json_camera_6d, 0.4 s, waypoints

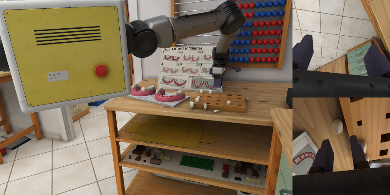R 409 -75 1195, 6 94 33, -46 31 -83, 33. L -399 -261 1016, 7 94 32, 93 -17 32, 94. Base. Camera 1196, -6 -94 -32
{"right": {"position": [0.409, -0.075, 1.195], "rotation": [0.885, 0.104, -0.454, -0.462, 0.314, -0.830], "gripper": 0.033}, "left": {"position": [-0.399, -0.261, 1.016], "rotation": [-0.361, -0.279, 0.890, 0.930, -0.175, 0.322], "gripper": 0.094}, "base": [0.000, 0.000, 0.000]}

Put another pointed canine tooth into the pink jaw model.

{"right": {"position": [0.421, -0.066, 1.196], "rotation": [0.884, 0.101, -0.457, -0.464, 0.313, -0.829], "gripper": 0.033}, "left": {"position": [-0.399, -0.261, 1.016], "rotation": [-0.361, -0.279, 0.890, 0.930, -0.174, 0.323], "gripper": 0.094}, "base": [0.000, 0.000, 0.000]}
